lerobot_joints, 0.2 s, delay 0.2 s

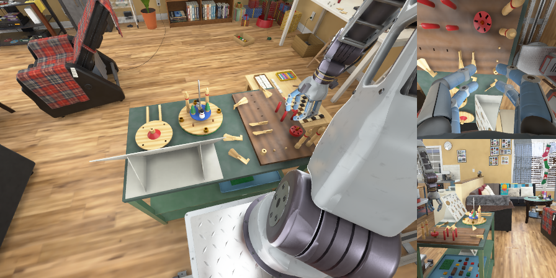R joints 39 30 118 9 36 130, 602 -271 223, 0 12 -99, -100 -7 -1, 34, tips 18 -25 146, 18 25 146, -18 24 146, -18 -25 146. Torso joints 504. Base. Camera 230 174 704, 55 -13 -82, -22 -98 0
{"j1.pos": 38.9, "j2.pos": 29.9, "j3.pos": 118.3, "j4.pos": 8.9, "j5.pos": 36.4, "j6.pos": 129.7, "grip.pos": 27, "thumb_x.pos": 18.4, "thumb_y.pos": -25.3, "thumb_z.pos": 146.1, "index_x.pos": 18.4, "index_y.pos": 24.5, "index_z.pos": 146.1, "middle_x.pos": -18.4, "middle_y.pos": 24.5, "middle_z.pos": 146.3, "ring_x.pos": -18.4, "ring_y.pos": -24.8, "ring_z.pos": 146.3, "t1.pos": 503.6, "forward.pos": 0.0, "left.pos": 0.0, "turn_left.pos": 0.0}

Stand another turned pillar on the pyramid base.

{"j1.pos": 47.3, "j2.pos": 32.4, "j3.pos": 121.0, "j4.pos": 8.8, "j5.pos": 29.2, "j6.pos": 138.9, "grip.pos": 27, "thumb_x.pos": 18.4, "thumb_y.pos": -25.4, "thumb_z.pos": 146.1, "index_x.pos": 18.4, "index_y.pos": 24.6, "index_z.pos": 146.1, "middle_x.pos": -18.4, "middle_y.pos": 24.6, "middle_z.pos": 146.3, "ring_x.pos": -18.4, "ring_y.pos": -24.5, "ring_z.pos": 146.3, "t1.pos": 503.6, "forward.pos": 0.0, "left.pos": -0.1, "turn_left.pos": 0.0}
